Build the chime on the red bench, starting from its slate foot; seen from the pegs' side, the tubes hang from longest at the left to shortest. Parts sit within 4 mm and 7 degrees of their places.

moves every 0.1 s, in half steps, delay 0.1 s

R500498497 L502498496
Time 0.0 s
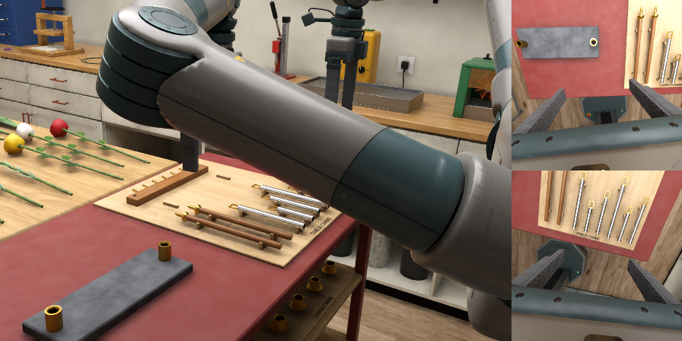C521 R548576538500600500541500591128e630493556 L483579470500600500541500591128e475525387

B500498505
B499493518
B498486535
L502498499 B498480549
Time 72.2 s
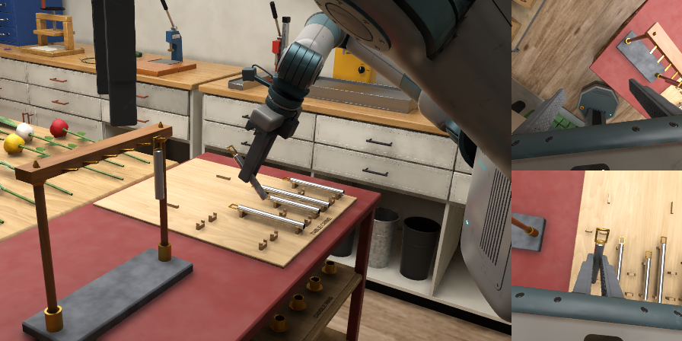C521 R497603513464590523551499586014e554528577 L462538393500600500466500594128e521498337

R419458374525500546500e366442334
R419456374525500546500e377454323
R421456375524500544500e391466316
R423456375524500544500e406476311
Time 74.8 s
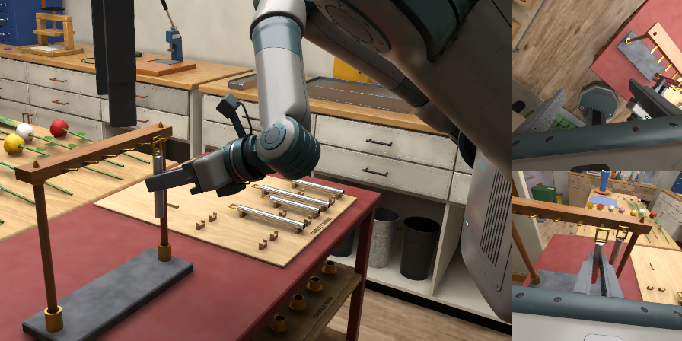C521 R459587461422541548552499585014e515511499 L462538393500600501466500594128e521498337

R466498525
R470504522498500501500
R478508516
R489508510
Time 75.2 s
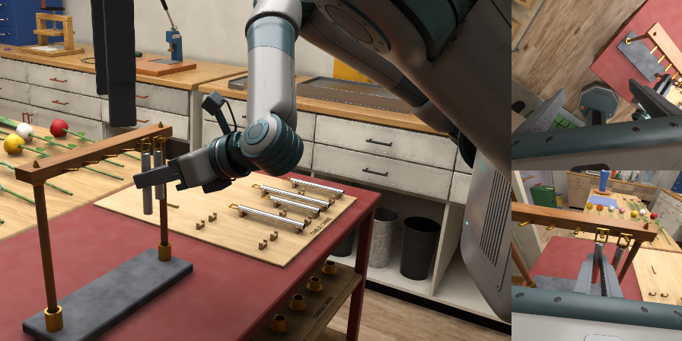C521 R454587464422541548552500585014e515512502 L462538393500600501466500594128e521498337

hold
R501500502
hold
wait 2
R503498501500500500514
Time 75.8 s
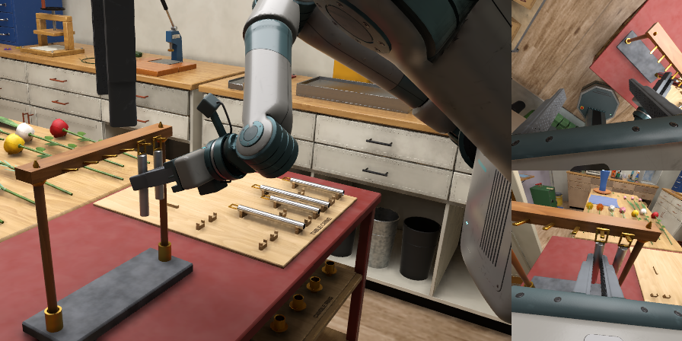C521 R453588465422541547552500585014e514513503 L462538393500600501466500594128e521498337

hold
hold
hold
R506498500
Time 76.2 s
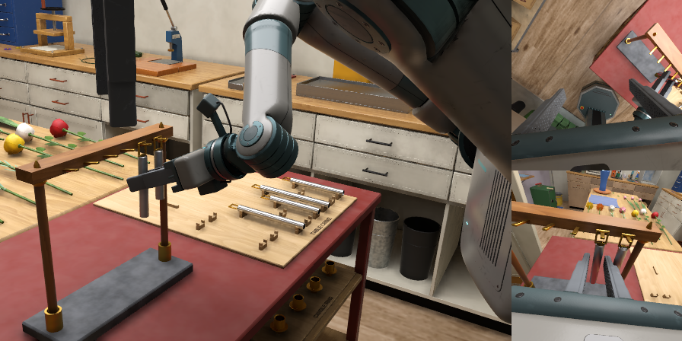C521 R453588465422541547552500585028e514513503 L462538393500600501466500594128e521498337

R521498493
R540498481
R568502477498500494500
R589508483494500489500e511476483
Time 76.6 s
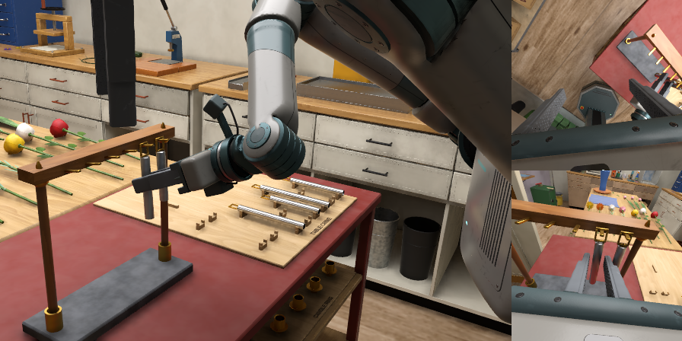C521 R456588463422541547552500585028e514513502 L462538393500600501466500594128e521498337

R590520521486500479500e525462527
R580530563480500469510e532468588
R569538596475500460500e539486643
R563540611474500456500
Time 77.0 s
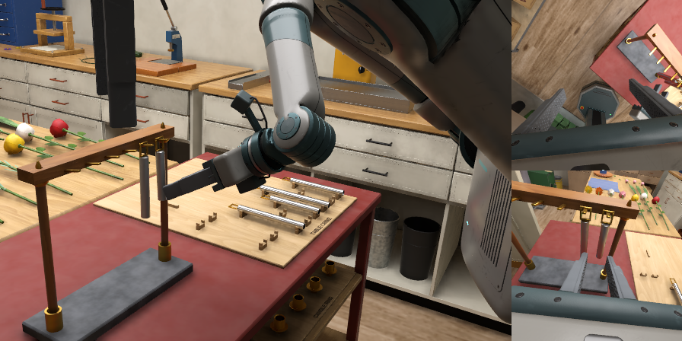C521 R470592467428554543551500586038e518508505 L463538392500600501466499594128e521498337

R563540611474500456500
R565538609474500456500
R566538606474500456500
R564536607474500456500
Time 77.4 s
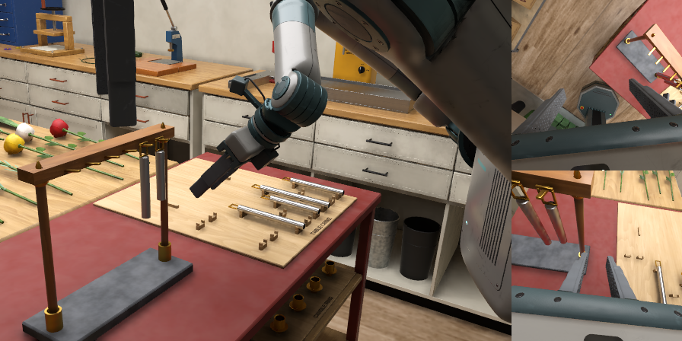C521 R481599487446578532551500586038e529510541 L462538393500600501466500594128e521498337

R564536607474500456500e593550658
R564536607474500456500e599554645
R566536606474500458500
R567534603474500458500
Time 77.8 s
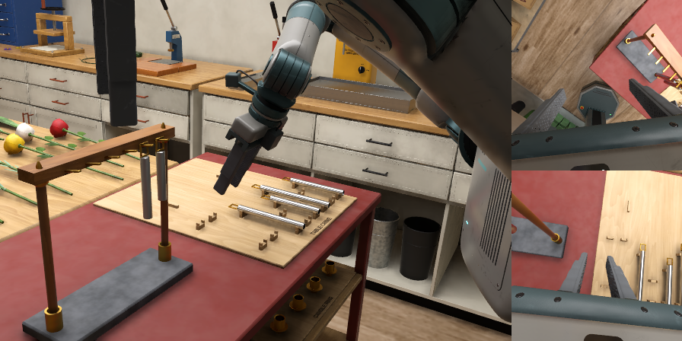C521 R491606505467592519551500586038e545519567 L463538393500600500466500594128e521498337

R568532605476500458500
R565530604476500456500
R565530604476500456500e588564574
R565530604474500456500e582562562
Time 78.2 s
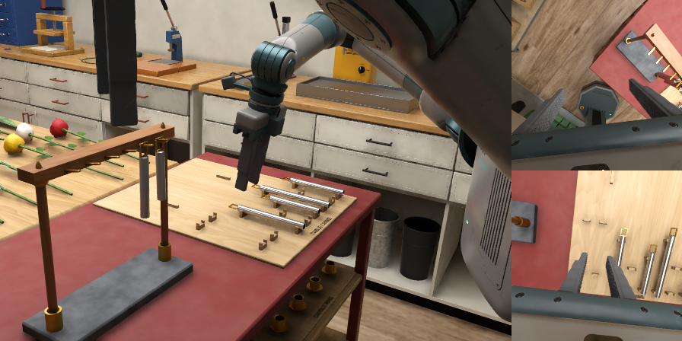C521 R500610520488599507551500586038e558528580 L463538393500600500466500594128e521498337

R567528603474500458500e573558550
R567526603476500458500e561554540
R567526603476498458500e547550530
R564526600477498459500e535542521
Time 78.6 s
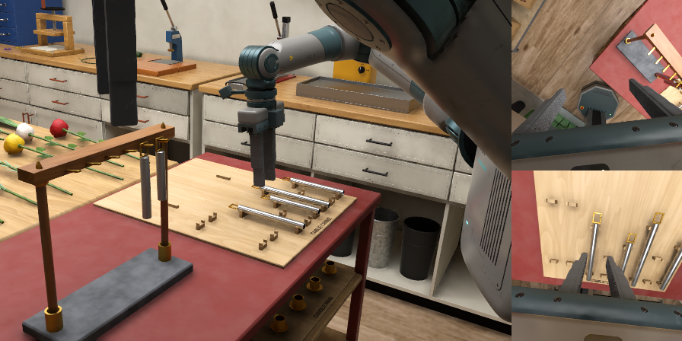C521 R512616540515598491551501586038e574540591 L463538393500600500466500594128e521498337

R560534583481498464500e525538516
R554542561485500471500
R542544534491500482500
R530540513e502534506
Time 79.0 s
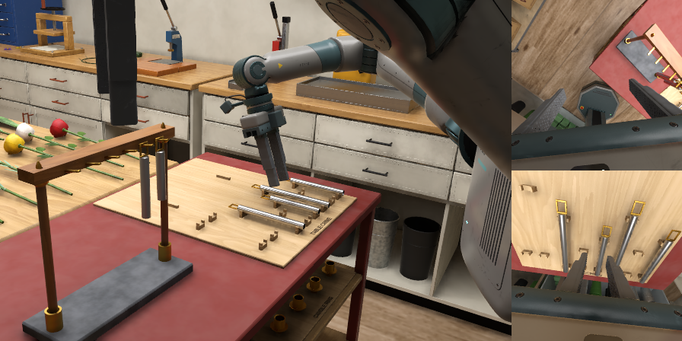C521 R521623552532593480550501586038e578547594 L462538393500600500466500594128e521498337

R518526502501500496500e497528503
Re496516501
hold
hold
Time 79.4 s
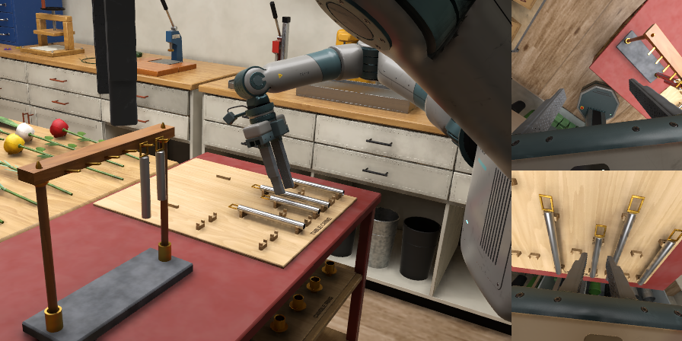C521 R523626552534592480550500586038e579550594 L463538393500600500466500594128e521498337

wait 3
R501496496
R500496494
hold
hold
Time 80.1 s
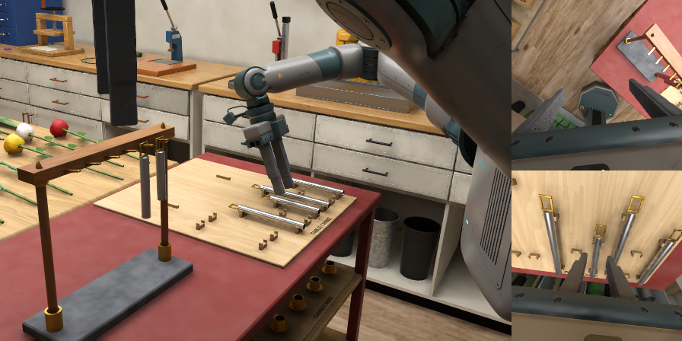C521 R523626552534592481550500586038e578550594 L463538393500600500466500594128e521498337

hold
hold
R505510496
R509522495
R514538491
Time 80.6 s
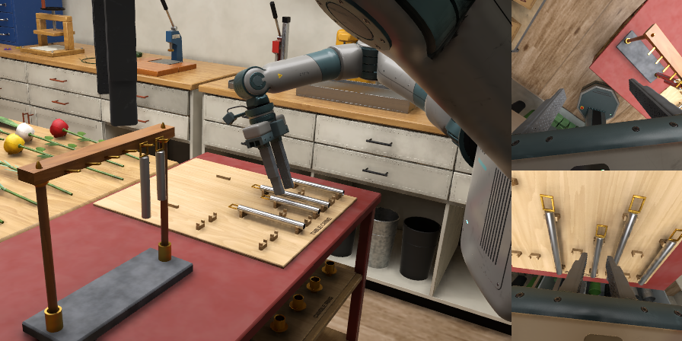C521 R523626552534592481550500586038e578550594 L463538393500600500466500594128e521498337

R516544490499500503500
R516542490
R512532491
R509518495
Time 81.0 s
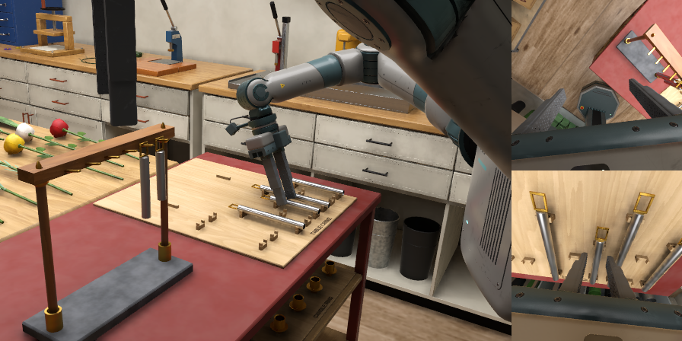C521 R525634550533592480550500586038e579553595 L463538393500600500466500594128e521498337

R505508496500500500500
R503500497
R503498497500500500462
hold
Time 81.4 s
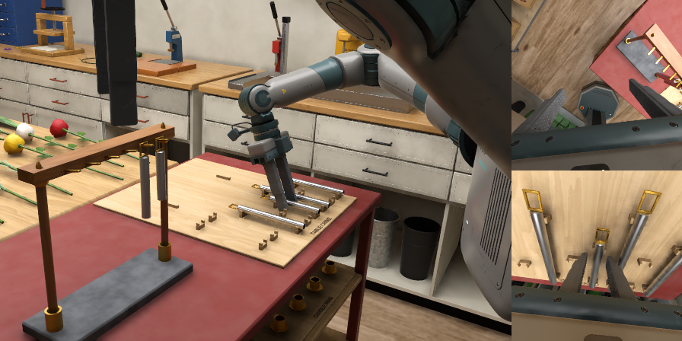C521 R525636550534592480550500586037e580553595 L462538393500600500466500594128e521498337

hold
hold
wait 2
R501476497
R501452497
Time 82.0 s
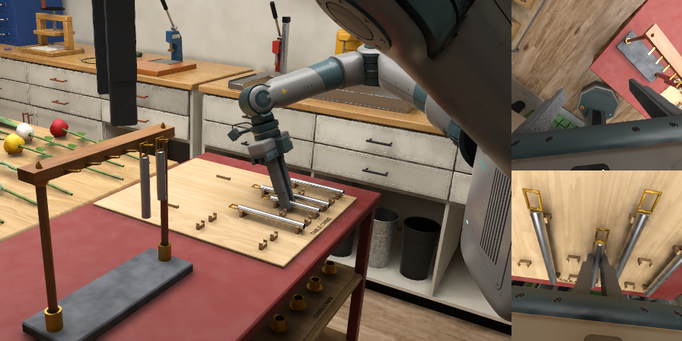C521 R526636550534592480550500586014e580554595 L462538393500600500466500594128e521498337

R496420489503500503500e501474497
R489400476505500509500e498462494
R471404449513500519500
R454424421519500529500
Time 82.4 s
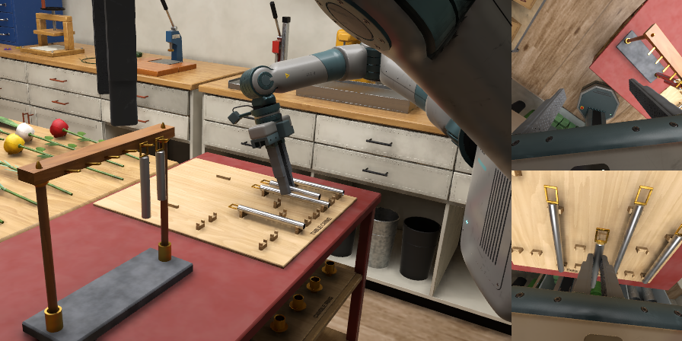C521 R523622547529594483550500586014e581548595 L463538393500600500466500594128e521498337

R443446400522500537500
R435458391523500541500
R434464388524500542500e423438458
R434466388524500544500e415430448
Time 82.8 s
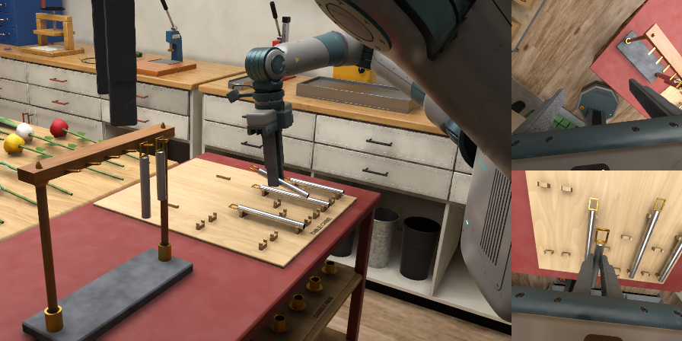C521 R513614530508600497550499586014e570540590 L462538393500600500466500594128e521498337

R434466388523500545500
R432464388523500545500
R431464387524500544500
R431462387524500544500e386428390
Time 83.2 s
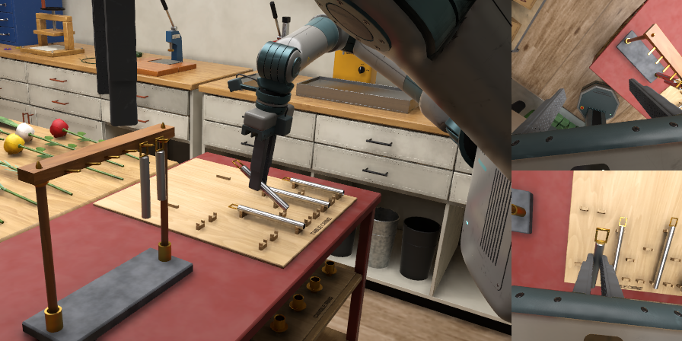C521 R503609515486599509551499586014e559531582 L463538393500600500466500594128e521498337

R431462387524500544500e387428375
R432460388524500544500e391434363
R430460389524500544500e395440351
R430458389524500544500e402448340
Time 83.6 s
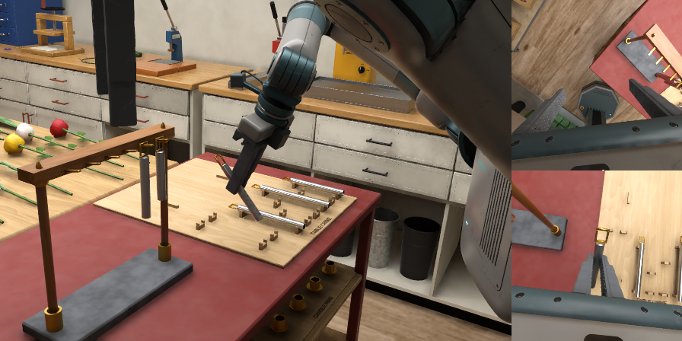C521 R490603495460588525551499586014e536516556 L462538393500600500466500594128e521498337

R428458390524500544500e411456330
R429456392524500544500
R427456392526498544500
R428456394526498544500
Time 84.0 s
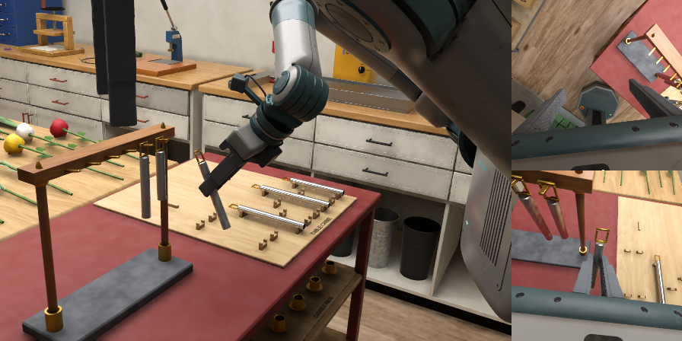C521 R479597479443574535552499585014e525510535 L462538393500600500466500594128e521498337

R424456396526500544500
R424456400524500544500
R423460411522500539500
R428468424517498530500
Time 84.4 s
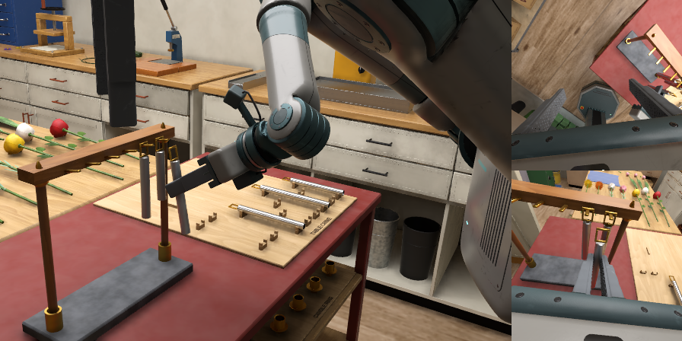C521 R465589460426550546552499585014e516509500 L462538393500600501466500594128e521498337

R438478446511498519500
R451488464
R470494483
hold
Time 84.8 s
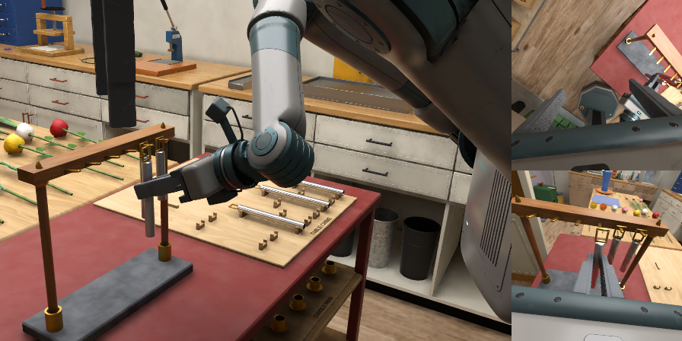C521 R456587452422541548552499585014e515511491 L462538393500600501466500594128e521498337

R497498499
hold
hold
hold
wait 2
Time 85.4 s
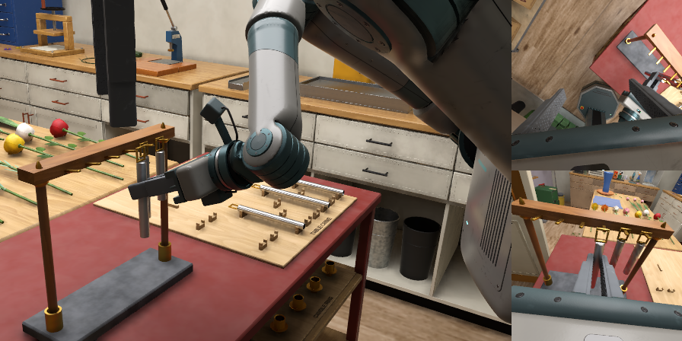C521 R455587451422541547552499586014e515511490 L462538393500600501466500594128e521498337

R505500507
hold
hold
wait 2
R493498509
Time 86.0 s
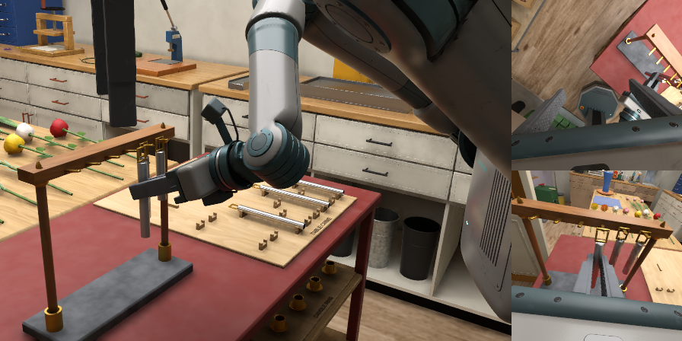C521 R455587452422541547552499586014e515511490 L462538393500600501466500594128e521498337

R482498515499500503500
R472498523
R470500523
R475506520
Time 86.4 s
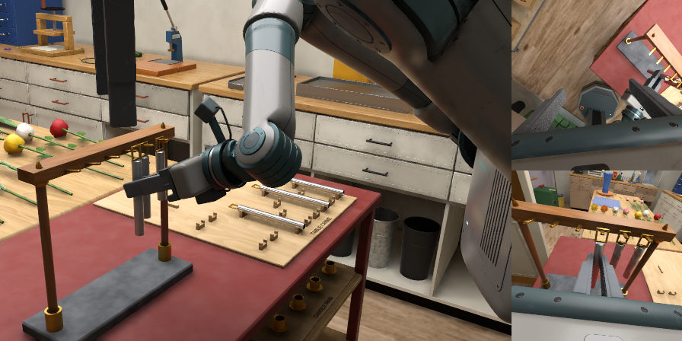C521 R452587454422540547552500585014e514512492 L462538393500600501466500594128e521498337

R484510514
R493508509
R498504505
hold
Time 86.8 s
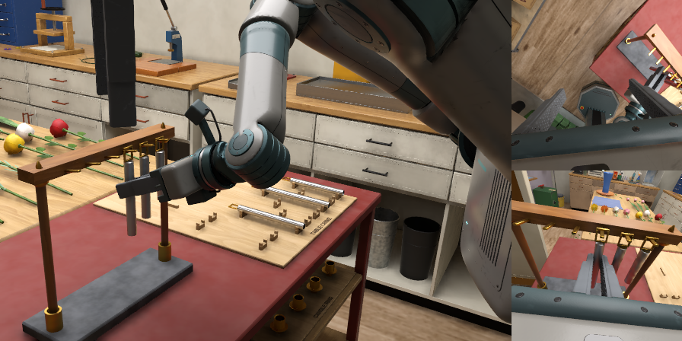C521 R449588456422540547552500586014e514513494 L462538393500600501466500594128e521498337

hold
hold
R503498501500502500514
hold
hold
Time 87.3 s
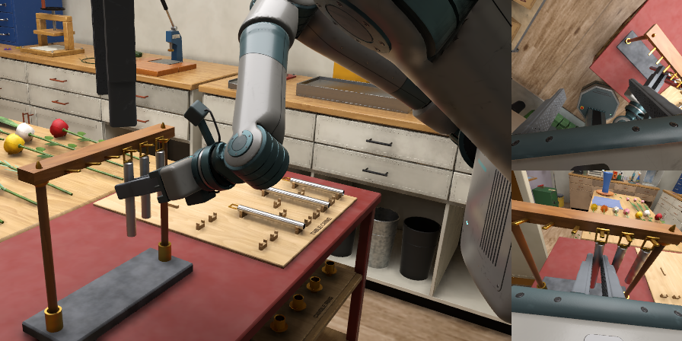C521 R449589456422540548552500585028e514514494 L462538393500600501466500594128e521498337

hold
R514498497
R529498487
R556500480497498499500
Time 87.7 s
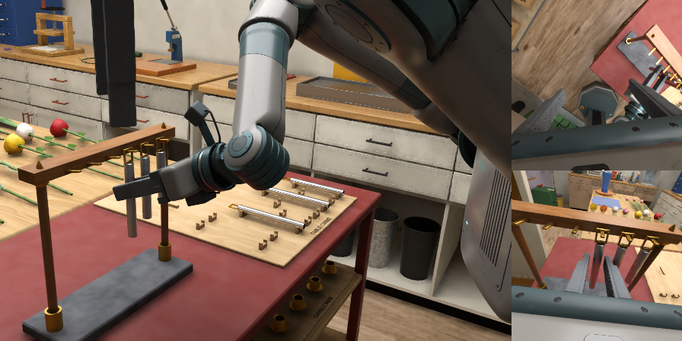C521 R449589456422540548552500585028e514514493 L462538393500600501466500594128e521498337

R585504482496498495500
R600512511491500486500e511482524
R595520557486500478500
R587528599482502468510
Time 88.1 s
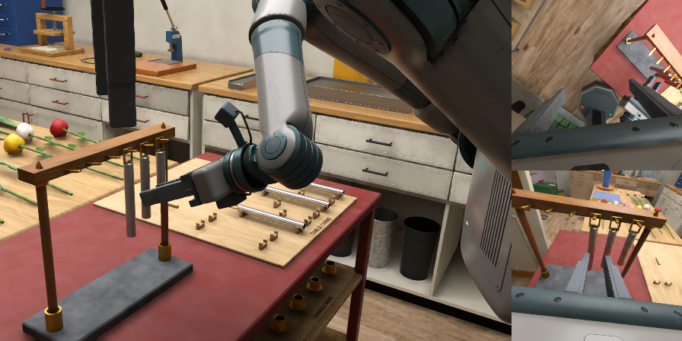C521 R464590456424547545551501586028e515511496 L463538392500600501466499594128e521498337

R580532622479500465500
R577534632478500463500
R577534632478500463500
R578534629478502461500
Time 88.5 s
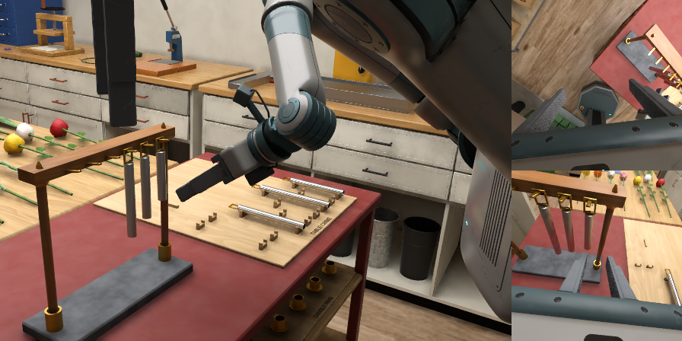C521 R475595473433563539551500586038e519510516 L462538393500600501466500594128e521498337

R578532627478502461500e585524688
R578532627478500463500e600532683
R576530628478500463500e612542676
R575530626478500463500e622554669
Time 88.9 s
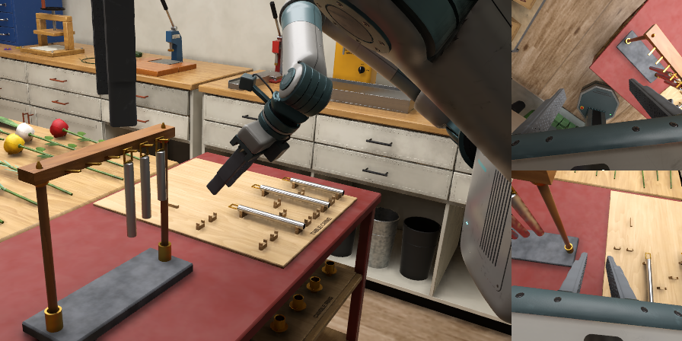C521 R488601497451582529551500586038e536515555 L462538393500600501466500594128e521498337

R575530626478500463500e633564656
R575530626478500463500e637572640
R575528626478500463500e640578622
R574526624478500463500e637582604
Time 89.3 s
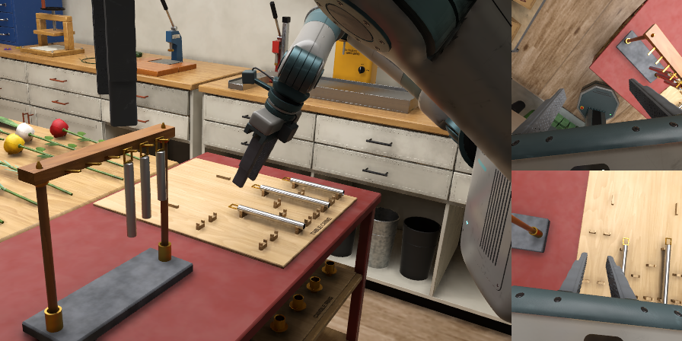C521 R500606518469593518551500586038e559526580 L463538393500600500466500594128e521498337

R573526625478500463500e634582588
R573526625481500464500
R571526625481500464500
R571524627481500464500
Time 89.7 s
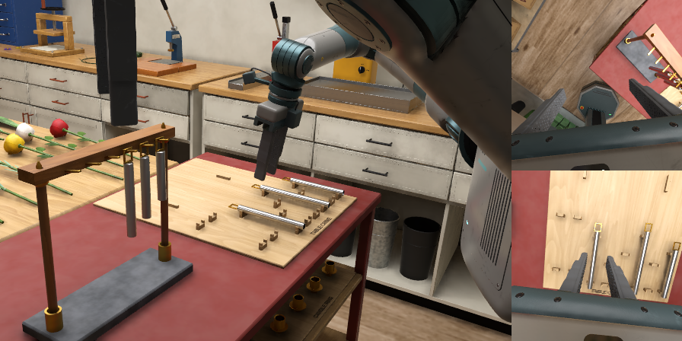C521 R510610537487599507551500586038e576536591 L463538393500600500466500594128e521498337

R570522628480500463500
R570522628480500463500
R566520629480500463500
R564520630482498462500e532526507
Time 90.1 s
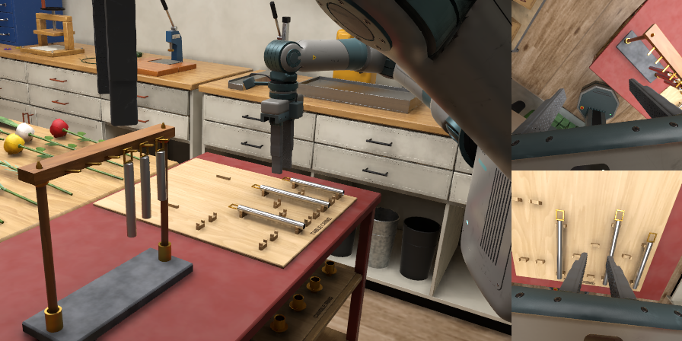C521 R523615561510599493551501586038e595551598 L463538393500600500466500594128e521498337

R561518629483498464500
R559524617484498467500
R554534597487500471500
R546542568492500477500
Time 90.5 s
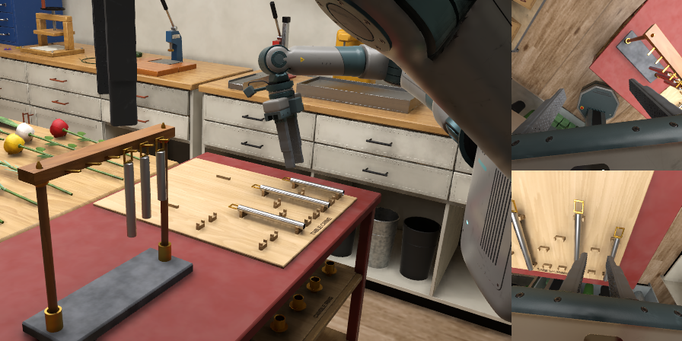C521 R532620580528594482550502586038e598555599 L462538393500600500466500594128e521498337

R534542536
R524532513
R513518502
hold
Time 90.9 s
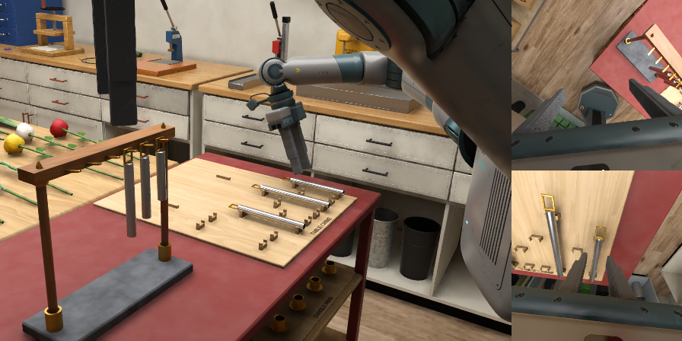C521 R537626585534592480550500586038e599557599 L462538393500600500466500594128e521498337

hold
hold
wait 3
R500496494
hold
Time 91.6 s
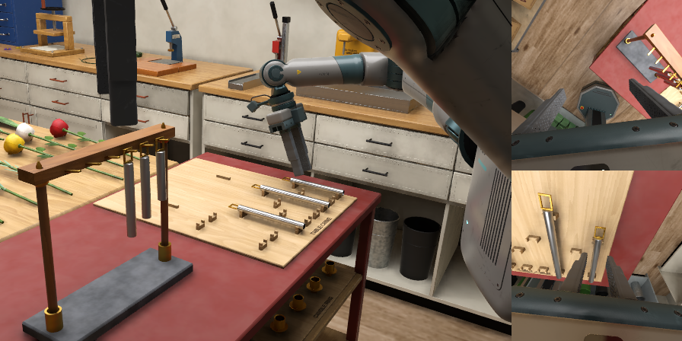C521 R537626585534592481550500586038e599557599 L463538393500600500466500594128e521498337

R500496494
hold
hold
hold
R507508495
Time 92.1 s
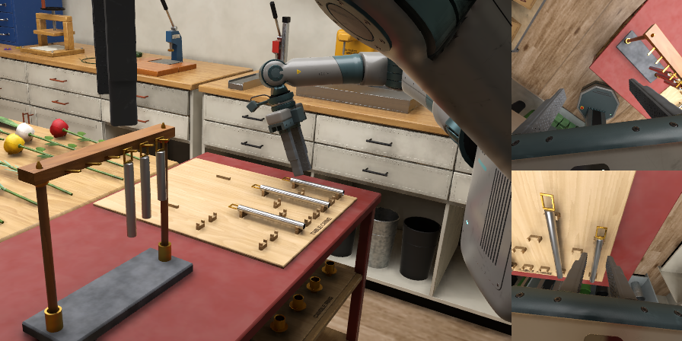C521 R536626584534592481550500586038e599557599 L463538393500600500466500594128e521498337

R511522494
R517536489
R519544489498500501500
R519542489
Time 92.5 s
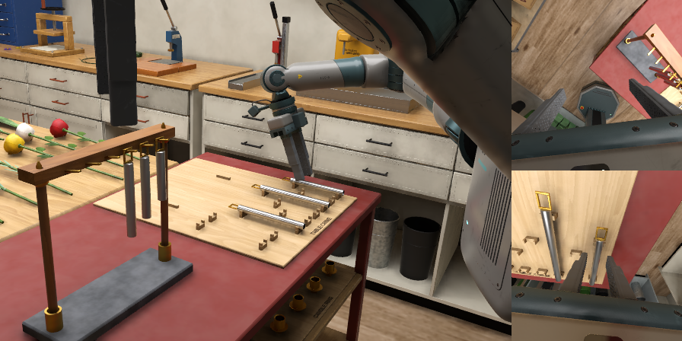C521 R538631583534592481550500586038e600559599 L463538393500600500466500594128e521498337

R514532491
R510518492
R505508496500500500500
hold
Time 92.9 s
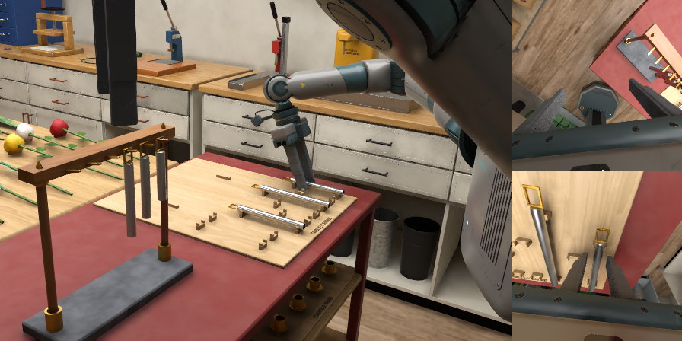C521 R540636582534592480550500586038e601560599 L463538393500600500466500594128e521498337

R503498497500500500462
hold
hold
hold
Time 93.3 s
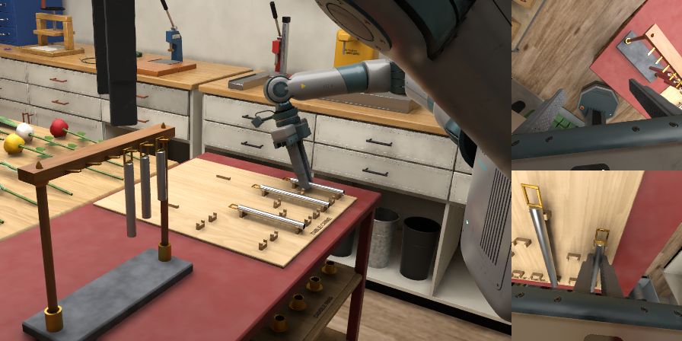C521 R540636582534592480550500586014e602560599 L463538393500600500466500594128e521498337

hold
R502498499
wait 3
R501476497
R501454496
R496420489503500503500
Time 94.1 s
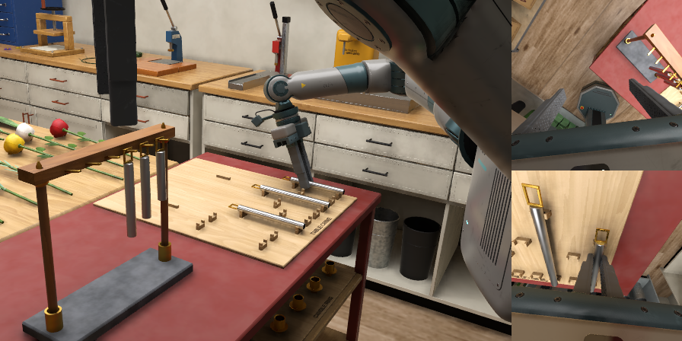C521 R540634582534592480550500586014e602560599 L462538393500600500466500594128e521498337

R489400474504500505500
R471408444509500514500
R456428414514500521500
R442450391516500528500
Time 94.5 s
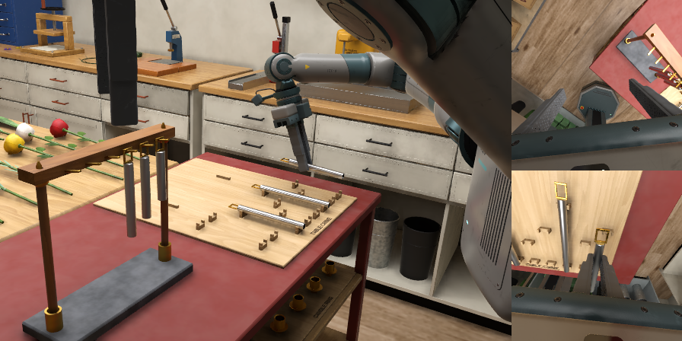C521 R537620577529594483550500586014e602558599 L463538393500600500466500594128e521498337

R436464381518500532500
R432470376517500534500
R431474374517500536500
R431474374517500536500
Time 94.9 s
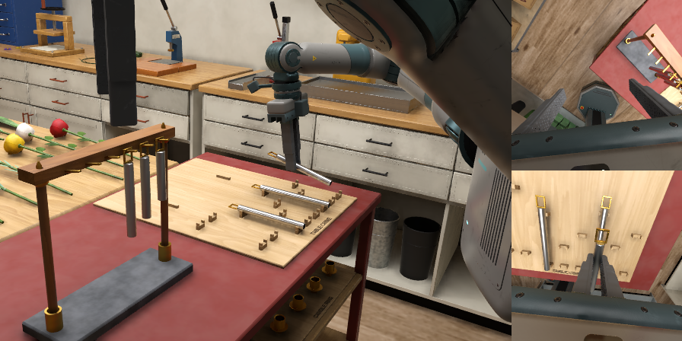C521 R525614556510599496550499586014e594552598 L462538393500600500466500594128e521498337

R431472374517500536500
R430472372517500534500
R430472372517500534500e388430455
R429472373519500536500
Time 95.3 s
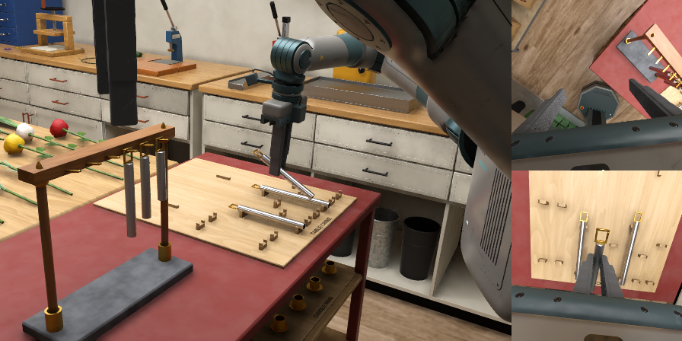C521 R513610536490599507551499586014e578543593 L463538393500600500466500594128e521498337

R429470375519500536500
R429470373519500536500
R429470373519500536500e359428398
R429470375519500536500e361428380
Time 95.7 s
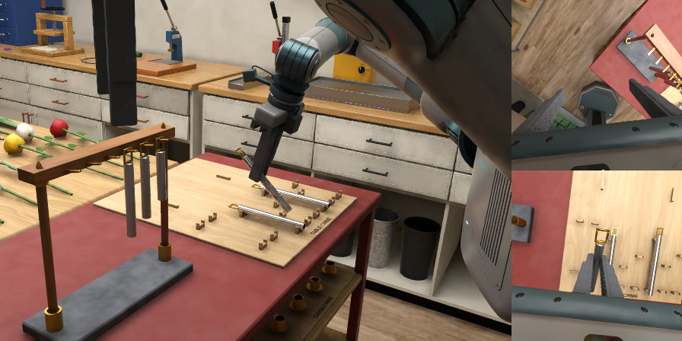C521 R503606518473595517551499586014e562533584 L462538393500600500466500594128e521498337

R429468375519500536500
R430468376519500534500
R427468375519500534500
R428466377519498536500e393462339
